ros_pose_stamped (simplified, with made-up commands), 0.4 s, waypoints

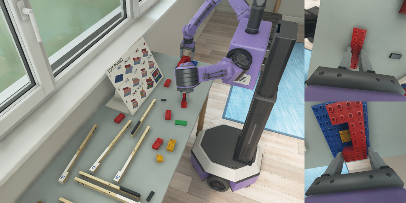R 445 -221 776, 0 0 -100, 100 1 0, 70. L 323 191 749, 0 0 -100, 95 31 0, 24. Base. Camera 12 1337 1763, 31 -68 -66, -91 -41 -1
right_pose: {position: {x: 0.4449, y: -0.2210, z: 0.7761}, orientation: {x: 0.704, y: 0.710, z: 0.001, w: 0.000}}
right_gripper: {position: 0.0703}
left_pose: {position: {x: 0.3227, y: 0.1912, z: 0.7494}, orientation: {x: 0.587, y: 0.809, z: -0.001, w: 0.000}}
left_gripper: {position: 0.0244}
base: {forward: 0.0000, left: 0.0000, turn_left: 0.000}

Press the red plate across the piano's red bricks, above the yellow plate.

right_pose: {position: {x: 0.4308, y: -0.2039, z: 0.8384}, orientation: {x: 0.583, y: 0.812, z: 0.000, w: 0.000}}
left_pose: {position: {x: 0.3400, y: 0.1737, z: 0.8023}, orientation: {x: 0.587, y: 0.810, z: -0.001, w: 0.001}}
left_gripper: {position: 0.0003}
